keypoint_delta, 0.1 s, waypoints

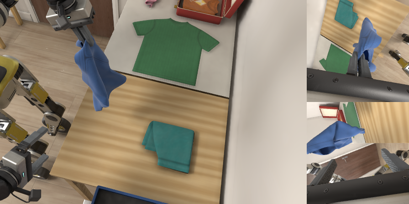R -274 731 257, 36 42 83, -16 91 -39, 110. L -149 556 516, 32 94 -7, -95 32 0, 4. Base. Camera 1836, 7 86 50, 100 -8 0

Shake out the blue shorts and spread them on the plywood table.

R500500500500500501500500500 L507504496504499498495502503 B500500500
